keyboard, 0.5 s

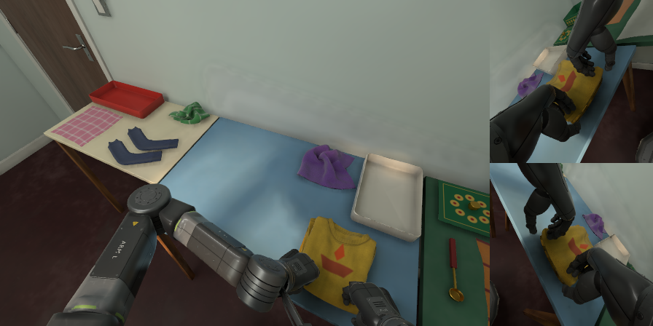R 214 643 105, 0 100 0, -5 0 100, 24, tips 15 27 125, 21 66 125, 4 67 125, -12 67 122, -28 69 109. L 101 643 162, 0 100 0, -84 0 -54, 24, tips 15 -27 124, 21 -67 125, 4 -67 125, -13 -67 122, -28 -69 110. Base. Camera 725, -4 74 67, 100 5 0

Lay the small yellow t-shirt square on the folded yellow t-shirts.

R> d4 r21 w5 x1 L> d3 r20 w7
